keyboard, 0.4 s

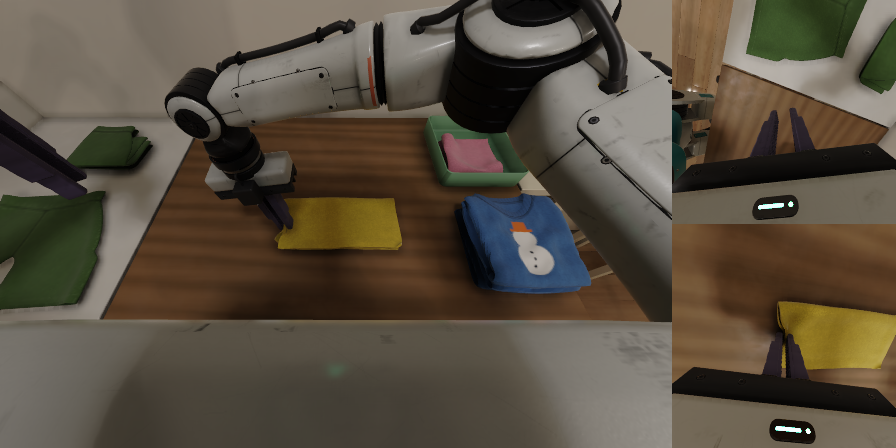R -109 405 255, 17 99 0, 99 -17 -1, 7. L -385 244 223, 0 100 4, -49 -4 87, 22. Base. Head 0 58. Camera 422, 0 85 53, 100 0 0

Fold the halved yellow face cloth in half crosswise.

R> d3 l1 x1
